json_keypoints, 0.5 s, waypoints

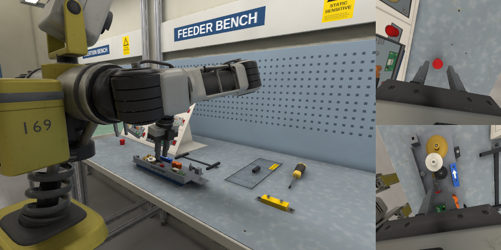R 356 1 73, 3 17 -98, 99 -17 0, 25. L 523 437 62, -3 -17 -98, -99 15 0, 45. Base. Camera -221 -506 343, 82 54 -20, 55 -83 0
{"right": {"points": [352.1, -19.8, 190.7, 333.7, 4.6, 72.5, 377.9, -2.9, 72.6]}, "left": {"points": [526.1, 457.4, 180.4, 490.6, 441.6, 62.3, 554.9, 432.2, 62.1]}, "base": [0.0, 0.0, 0.000]}

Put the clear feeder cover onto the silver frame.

{"right": {"points": [426.8, -120.6, 217.3, 417.3, -95.1, 98.1, 452.9, -126.0, 97.9]}, "left": {"points": [526.2, 457.1, 180.5, 490.7, 441.4, 62.4, 554.9, 431.9, 62.2]}, "base": [0.0, 0.1, 0.000]}
